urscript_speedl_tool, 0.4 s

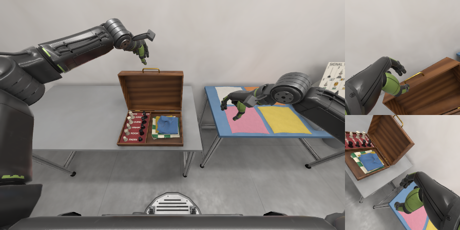R 254 378 344, 0 100 1, -40 -1 92, 51, tips 15 14 124, 24 80 125, 7 80 126, -10 40 66, -21 39 59. L -140 254 605, 11 93 34, -1 35 -94, 32, tips 15 -23 124, 24 -70 125, 6 -70 126, -10 -40 66, -22 -39 60. Base. Head 0 49. Camera 663, 0 75 66, 100 0 0

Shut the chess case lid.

speedl(in_tool([0.000, 0.000, 0.000, 0.00, 0.00, 0.00]), a=5) # right
rq_move(119) # right
set_thumb([0.000, 0.000, 0.000]) # right
set_index([0.000, 0.000, 0.000]) # right
set_middle([0.000, 0.000, 0.000]) # right
set_ring([0.000, 0.000, 0.000]) # right
set_little([0.000, 0.000, 0.000]) # right
speedl(in_tool([-0.005, -0.026, 0.037, -0.07, 0.00, -0.01]), a=5) # left
rq_move(181) # left
set_thumb([0.000, -0.009, -0.001]) # left
set_index([0.000, 0.007, -0.001]) # left
set_middle([0.000, 0.005, -0.001]) # left
set_ring([0.000, 0.000, 0.000]) # left
set_little([0.000, 0.000, 0.000]) # left
set_base([0.000, 0.000, 0.000])
set_head([0.00, 0.00])
